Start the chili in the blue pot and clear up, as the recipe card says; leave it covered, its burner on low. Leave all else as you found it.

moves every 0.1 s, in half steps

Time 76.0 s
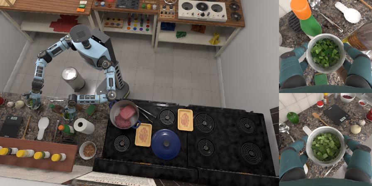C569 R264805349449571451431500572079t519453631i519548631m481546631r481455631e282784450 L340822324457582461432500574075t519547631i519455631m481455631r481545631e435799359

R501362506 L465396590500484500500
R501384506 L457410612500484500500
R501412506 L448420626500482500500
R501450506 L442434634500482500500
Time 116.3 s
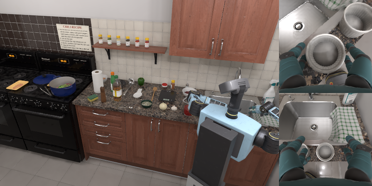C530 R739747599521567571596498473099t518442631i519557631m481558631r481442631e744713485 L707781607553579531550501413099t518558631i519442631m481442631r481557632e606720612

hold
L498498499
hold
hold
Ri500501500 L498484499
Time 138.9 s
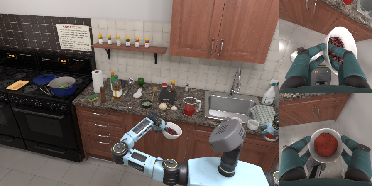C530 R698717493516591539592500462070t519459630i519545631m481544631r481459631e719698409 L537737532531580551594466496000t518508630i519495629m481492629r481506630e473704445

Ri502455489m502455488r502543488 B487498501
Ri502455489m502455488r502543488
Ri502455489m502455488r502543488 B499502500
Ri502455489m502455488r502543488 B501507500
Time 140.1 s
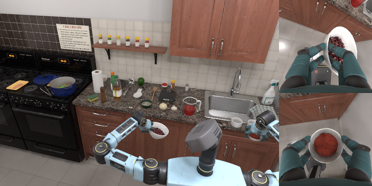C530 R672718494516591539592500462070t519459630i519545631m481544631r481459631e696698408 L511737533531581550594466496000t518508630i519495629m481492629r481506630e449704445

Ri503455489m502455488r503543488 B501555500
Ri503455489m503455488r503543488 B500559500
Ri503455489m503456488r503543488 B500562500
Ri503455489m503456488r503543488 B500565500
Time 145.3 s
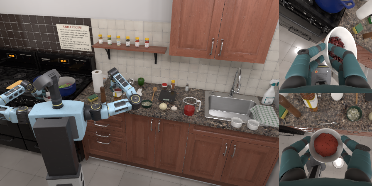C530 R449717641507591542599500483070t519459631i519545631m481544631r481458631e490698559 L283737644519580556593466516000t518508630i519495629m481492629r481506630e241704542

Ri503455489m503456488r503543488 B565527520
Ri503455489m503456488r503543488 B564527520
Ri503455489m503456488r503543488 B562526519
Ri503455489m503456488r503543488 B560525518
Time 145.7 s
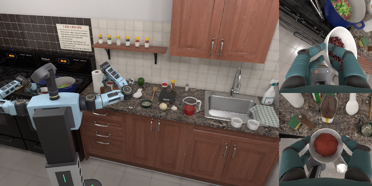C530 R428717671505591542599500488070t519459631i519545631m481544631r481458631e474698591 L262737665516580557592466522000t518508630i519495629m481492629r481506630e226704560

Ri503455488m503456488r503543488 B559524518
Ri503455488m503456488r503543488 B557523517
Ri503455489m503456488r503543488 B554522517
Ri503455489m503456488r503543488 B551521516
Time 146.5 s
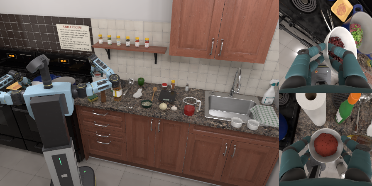C530 R393717714501591542600500497070t519459631i519545631m481544631r481458631e444698640 L228737694511580558589466530000t518508630i519495629m481492629r481506630e201704587

Ri503455489m503456488r503543488 B533513510
Ri503455489m503456488r503543488 B529511509
Ri503455488m503456488r503543488 B524510508
Ri503455488m503456488r503543488 B520508506
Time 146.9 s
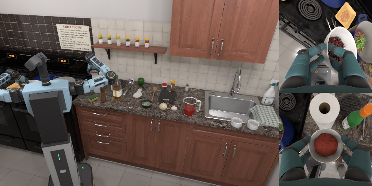C530 R382717726500591542600500500070t519459631i519545631m481544631r481458631e435698654 L218737701510581558589466532000t518508630i519495629m481492629r481506630e193704595

Ri503455489m503456488r503543488 B515506504
Ri503455489m503456488r503543488 B511504503
Ri503455488m503456488r503543488 B506502502
Ri503455488m503456488r503543488
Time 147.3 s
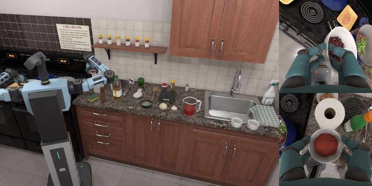C530 R379717730500591542600500500070t519459631i519545631m481544631r481458631e431698659 L215737704509580559588466532000t518508630i519495629m481492629r481506630e190704598

Ri503455488m503456488r503543488
Ri503455489m503456488r503543488
Ri503455489m503456488r503543488
Ri503455488m503456488r503543488
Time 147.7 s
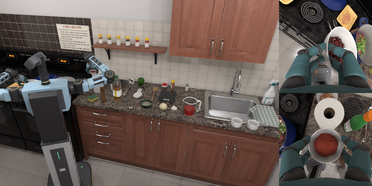C530 R379717729500591542600500500070t519459631i519545631m481544631r481458631e431698659 L215737704509580559588466532000t518508630i519495629m481492629r481506630e190704598

Ri503455488m503456488r503543488
Ri503455488m503456488r503543488
Ri503455489m503456488r503543488
Ri503455489m503456488r503543488
Ri503455488m503456488r503543488
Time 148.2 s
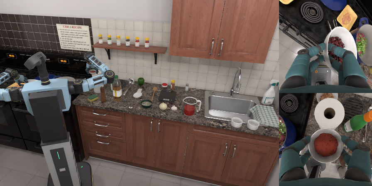C530 R379717730500591542600500500070t519459631i519545631m481544631r481458631e431698659 L215737704509580559588466532000t518508630i519495629m481492629r481506630e190704598

Ri503455488m503456488r503543488
Ri503455488m503456488r503543488
Ri503455488m503456488r503543488 L503494499500502500500
Ri503455489m503456488r503543488 L514486515500506500500
Ri503455489m503456488r503543488 L531474537501514498500
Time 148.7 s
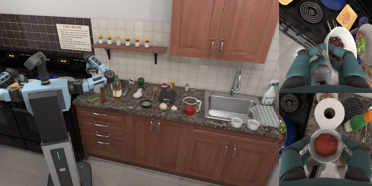C530 R379717729500591542600500500070t519459631i519545631m481544631r481458631e431698659 L216736705510581558589467531000t518508630i519495629m481492629r481506630e190704599

Ri503455488m503456488r503543488 L554466569501526498500
Ri503455488m503456488r503543488 L572462594502538497500
Ri503455488m503456488r503543488 L586466611503544495500
Ri503455488m503456488r503543488 L590472616505546491500
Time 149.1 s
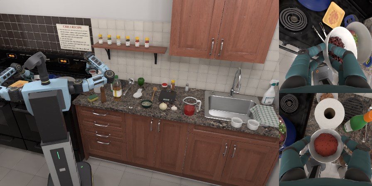C530 R379717730500591542600500500070t519459631i519545631m481544631r481458631e431698659 L229731722524581554593465511000t518508630i519495629m481492629r481506630e194704617

Ri503455488m503456488r503543488 L592488615508540482500
Ri503455488m503456488r503543488 L593500610511532474500
Ri503455488m503456488r503543488 L584508601512524472500
Ri503455488m503456488r503543488 L574510590512518479500
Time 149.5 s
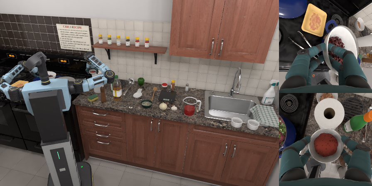C530 R379717730500591542600500500070t519459631i519545631m481544631r481458631e432698659 L244731741544574551588454491000t518508630i519495629m481492629r481506630e205707637

Ri503455488m503456488r503543488 L556500570509516496500
Ri503455488m503456488r503543488 L539488551506518517500
Ri503455488m503456488r503543488 L525474533505520535500
Ri503455488m503456488r503543488 L518466525505520547500
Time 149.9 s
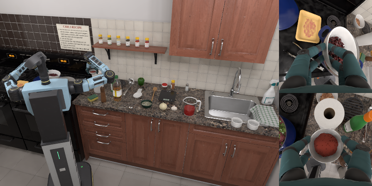C530 R379717730500591542600500500070t519459631i519545631m481544631r481458631e432698659 L251730750541578548591464480000t518508630i519495629m481492629r481506630e216704648

Ri503455488m503456488r503543488 L517464519506520550500
Ri503455488m503456488r503543488 L517466519505520551500
Ri503455488m503456488r503543488 L520470517505520551500
Ri503455488m503456488r503543488 L526476515505518551500
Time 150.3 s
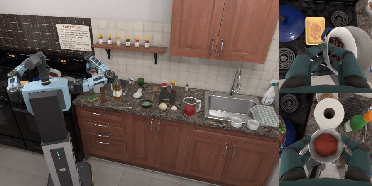C530 R379717730500591542600500500070t519459631i519545631m481544631r481458631e432698659 L254725754521586546594494468000t518508630i519495629m481492629r481506630e226696655

Ri503455488m503456488r503543488 L532482512507520551500
Ri503455488m503456488r503543488 L537486508510520550500
Ri504455488m503456488r503543488 L544486505513520549500
Ri504455488m503456488r503543488 L548486501514520550500
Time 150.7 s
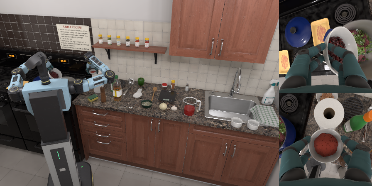C530 R379717730500591542600500500070t519459631i519545631m481544631r481458631e432698659 L261724757500587550587525457000t518508630i519495629m481492629r481506630e235691658

Ri504455488m503456488r503543488 L551482495515520549500
Ri504455488m503456488r504543488 L552482491515520546500
Ri504455488m503456488r504543488 L549480487515518541500
Ri504455488m503456488r504543488 L546480485515516537500
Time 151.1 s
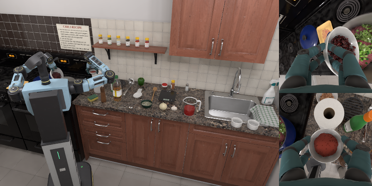C530 R380717730500591542600500500070t519459631i519545631m481544631r481458631e431698659 L269721757483579559571551452000t518508630i519495630m481492629r481506630e239688658

Ri504455488m503456488r504543488 L541478485515516534500
Ri504455488m503456488r504543488 L542480483516516532500
Ri504455488m504456488r504543488 L541482482516514532500
Ri504455488m504456488r504543488 L540484479516514532500
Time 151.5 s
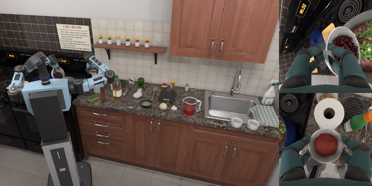C530 R379717730500591542600500500070t519459631i519545631m481544631r481458631e431698659 L276718755474569568555568452000t518508630i519495630m481492629r481506630e241685658

Ri504455488m504456488r504543488 L539486477516514532500
Ri504455488m504456488r504543488 L541488473518516532500
Ri504455488m504456488r504543488 L540494472518516532500
Ri504455488m504456488r504543488 L538494471519514530500
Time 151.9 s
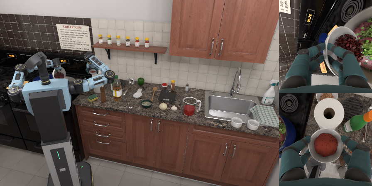C530 R379717730500591542600500500070t519459631i519545631m481544631r481458631e431698659 L284716751468555577536582456000t518508630i519495630m481492629r481506630e243682658

Ri504455488m504456488r504543488 L536498470519514530500
Ri504455488m504456488r504543488 L535500467519514530500
Ri504455488m504456488r504543488 L535502467522514529500
Ri504455488m504456488r504543488 L535506465522514529500
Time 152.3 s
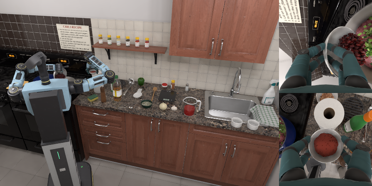C530 R379717730500591542600500500070t519459631i519545631m481544631r481458631e431698659 L290717747467539586517592464000t518508630i519495630m481492629r481506630e245681658

Ri504455488m504456488r504543488 L532508465523514528500
Ri504455488m504456488r504543488 L529510463522514529500
Ri504455488m504456488r504543488 L526512464523514528500
Ri504455488m504456488r504543488 L523514465521514527500
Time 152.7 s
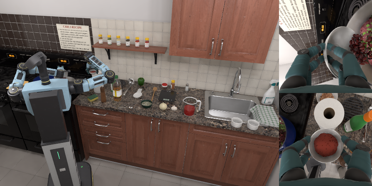C530 R379717730500591542600500500070t519459631i519545631m481544631r481458631e431698659 L295718741470522593499597477000t518508630i519495630m481492629r481506630e247680658

Ri504455488m504456488r504543488 L518512469520512521500
Ri504455488m504456488r504543488 L514508476516508516500
Ri504455488m504456488r504543488 L507504483510504511500
Ri504455488m504456488r504543488 L503500490506502506500
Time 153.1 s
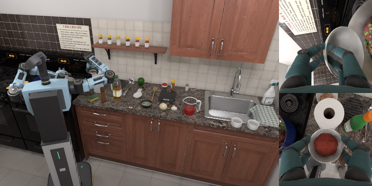C530 R379717730500591542600500500070t519459631i519545631m481544631r481458631e431698659 L298720738473511596489598486000t518508630i519495630m481492629r481506630e250680658

Ri504455488m504456488r504543488
Ri504455488m504456488r504543488
Ri504455488m504456488r504543488
Ri504455488m504456488r504543488
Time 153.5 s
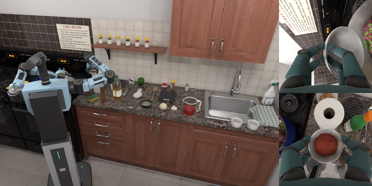C530 R379717730500591542600500500070t519459631i519545631m481544631r481458631e431698659 L298720738473510596488598486000t518508630i519495630m481492629r481506630e250680658

Ri504455488m504456488r504543488
Ri504455488m504456488r504543488
Ri504455488m504456488r504543488
Ri504455488m504456488r504543488
Ri504455488m504456488r504543488
Ri504455488m504456488r504543488
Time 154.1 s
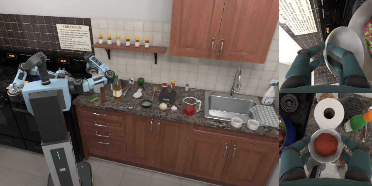C530 R379717730500591542600500500070t519459631i519545631m481544631r481458631e431698659 L298720738473510596488598486000t518508630i519495630m481492629r481506630e250680658

Ri504455488m504456488r504543488 L494494503496498495500
Ri504455488m504456488r504543488 L486490512488494488500
Ri504455488m504456488r504543488 L469482528478486475500i500534473
Ri504455488m504456488r504543488 L457476542467480465500
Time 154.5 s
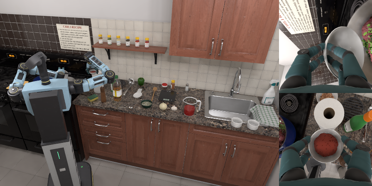C530 R380717730500591542600500500070t519459631i519545631m481544631r481458631e431698659 L296719740471518594495598480000t518508630i519495630m481492629r481506630e248680658

Ri504455488m504456488r504543488 L444474548462476454500
Ri504455488m504456488r504543488 L438478550461474449500
Ri504455488m504456488r504543488 L433486546463474445500
Ri504455488m504456488r504543488 L429492542465474445500
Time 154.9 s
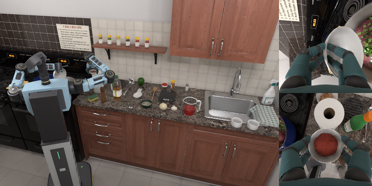C530 R379717730500591542600500500070t519459631i519545631m481544631r481458631e431698659 L286717749467548581527587459000t518508630i519495630m481492629r481506630e244681658

Ri504455488m504456488r504543488 L426502535468476444500
Ri504455488m504456488r504543488 L424510530471476443500
Ri504455488m504456488r504543488 L421518523472474442500
Ri504455488m504456488r504543488 L423520517475474441500
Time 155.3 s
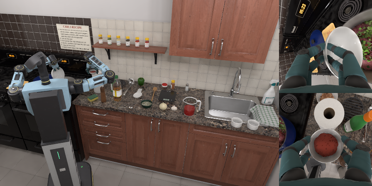C530 R379717730500591542600500500070t519459631i519545631m481544631r481458631e431698659 L274719755477573565560563451000t518508630i519495630m481492629r481506630e241685658

R484500495i504455488m504456488r504543488 L423520508476474439500
R461506495500498500500i504455488m504456488r504543488 L426520500478474438500
R423514496500496500500i504455488m504456488r504543488 L430514493482474436500
R387520498498494499500i504455488m504456488r504543488 L433510488485474435500
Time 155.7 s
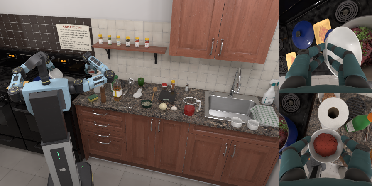C530 R374718730499591542600500501070t519459631i519545631m481544631r481458631e429698662 L262723757497586551585529456000t518508630i519495630m481492629r481506630e236690658

R363526500498494499500i504455488m504456488r504543488 L440510483487474435500
R352528499498492499500i504455488m504456488r504543488 L449514477489474436500
R352528499i504455488m504456488r504543488 L462520470492474435500
R351528496499492502500i504455488m504456488r504543488e402496575 L472524465495474434500
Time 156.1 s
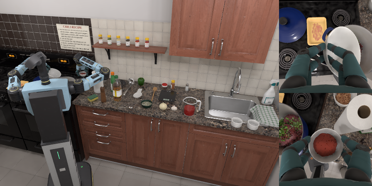C530 R350723731499591541600499505070t519459631i519545631m481544631r481458631e416698677 L253726754523585547595491469000t518508630i519495630m481492629r481506630e226696654

R352528499499492502500i504455488m504456488r504543488 L473528459496474435500
R350528498500492500500i504455488m504456488r504543488 L470528452499472439500
R352528499500492500500i504455488m504456488r504543488 L461526440501470447500
R350528498500492500500i504455488m504456488r504543488 L453520426502468457500
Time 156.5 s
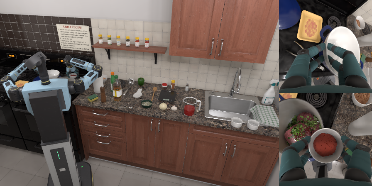C530 R325729731498592540600499509070t519459631i519545631m481544631r481458631e397697688 L249731747544574552589458485000t518508630i519495630m481492629r481506630e211706644

R352528499499492502500i504455488m504456488r504543488 L440514409501468470500
R353528497499492502500i504455488m504456488r504543488 L431506392501466479500
R357528499499492502500i504455488m504456488r504543488 L422502380500464488500
R361528499499494502500i504455488m504456488r504543488 L416500374499464495500
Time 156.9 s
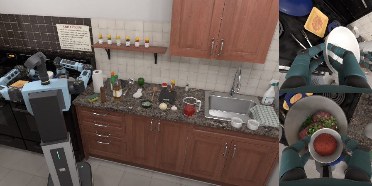C530 R299734731496592538599499514070t519459631i519545631m481544631r481458631e374698693 L237733731542567562584445503000t518508630i519495630m481492629r481506630e196710623

R378520502494496506500i504455488m504456488r504543488 L413498372499464497500
R401510502487502511500i504455488m504456488r504543488 L413498372498464499500
R435498504476508516500i504455488m504456488r504543488 L425498384500466500500
R466488506466514522500i504455488m504456488r504543488 L442498405500472500500
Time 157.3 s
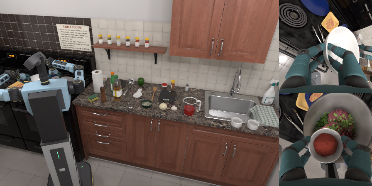C530 R279737732493595531599503513070t519459631i519545631m481544631r481458631e356698691 L220733710528566569580445521000t518508630i519495630m481492629r481506630e190706597

R488482509461518526500i504455488m504456488r504543488 L465498437500482500500
R500480512458520528500i504455488m504456488r504543488 L484498468
R502480513457520530500i504455488m504456488r504543488 L497498489498498499500
R503480511458520531500i504455488m504456488r504543488
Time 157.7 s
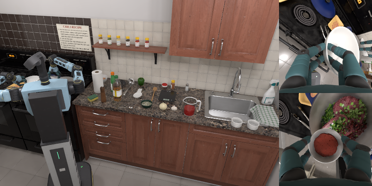C530 R277734733480598509598520499070t519459631i519545631m481544631r481458631e353699690 L215733702522567571579445528000t518508630i519495630m481492629r481506630e190704588

R503480511461520530500i504455488m504456488r504543488
R506480510464520530500i504455488m504456488r504543488
R508482510464518530500i504455488m504456488r504543488
R509484508466518531500i504455488m504456488r504543488
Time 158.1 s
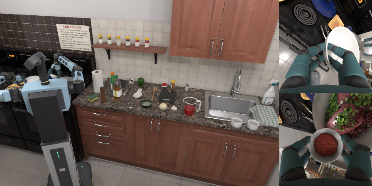C530 R277731735462592490592535481070t519459631i519545631m481544631r481459631e353700690 L215734702522567571579445528000t518508630i519495630m481492629r481506630e190704588

R510486511468516530500i504455488m504456488r504543488
R510486511470518531500i504455488m504456488r504543488
R513488510470518531500i504455488m504456488r504543488
R514490508472518532500i504455488m504456488r504543488
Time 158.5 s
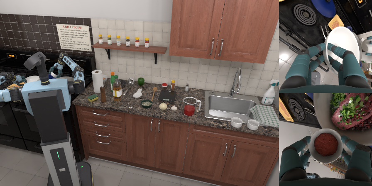C530 R277729737445581478581546464070t519459631i519545631m481544631r481459631e356703691 L215734702522567571579445528000t518508630i519495630m481492629r481506630e190704588

R514490508472516532500i504455488m504456488r504543488
R516492509472516535500i504455488m504456488r504543488
R516494509472516535500i504455488m504456488r504543488
R517494507474518536500i504455488m504456488r504543488
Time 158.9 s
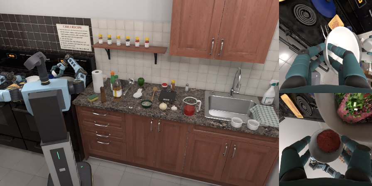C530 R279727739428564472567554449070t519459631i519545631m481544631r481459631e361709692 L215734702522567571579445528000t518508630i519495630m481492629r481506630e190704588

R515494506481514528500i504455488m504456488r504543488
Ri504455488m504456488r504543488
R506496497496502507500i504455488m504456488r504543488
Ri504455488m504456488r504543488 L502496497
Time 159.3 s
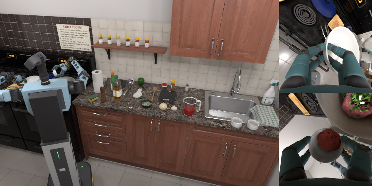C530 R280726740419552472557556440070t519459631i519545631m481544631r481459631e365714692 L215734702522567571579445528000t518508630i519495630m481492629r481506630e190704588

Rt500531493i500452486m500452486r500546486
hold
hold
hold
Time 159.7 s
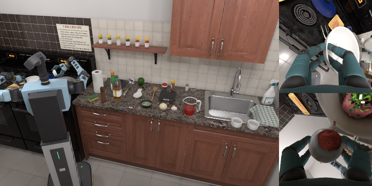C530 R280726740419552472557556440069t519459630i519545631m481544631r481459631e365714692 L215734702522567571579445528000t518508630i519495630m481492629r481506630e190704588

R506498497
R508498495
hold
R505498496 Li500534472r500466474
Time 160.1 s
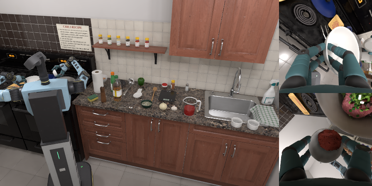C530 R280726740419552472557556440069t519459630i519545631m481544631r481459631e366714692 L215734702522567571579445528000t518508630i519495630m481492629r481506630e190704588

hold
hold
R507498500493506512500
R512498503485512526500
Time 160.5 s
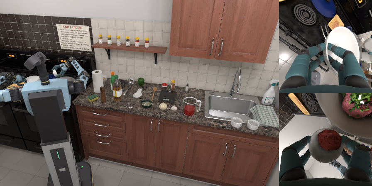C530 R280726740418550472556557439069t519459630i519545631m481544631r481459631e366715692 L215734702522567571579445528000t518508630i519495630m481492629r481506630e190704588

R519498507479516536500
R522498506478516538500
R520500505478516538500
R520502502479518539500
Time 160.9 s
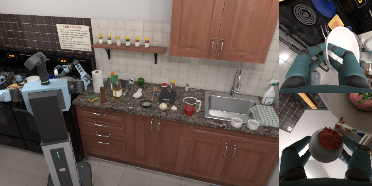C530 R283726741407528475537558428069t519459630i519545631m481544631r481459631e372725690 L215733702522567571579445528000t518508630i519495630m481492629r481506630e190704588

R518502501481518540500
R520504502483518541500
R520504502483516541500
R521506501483516541500
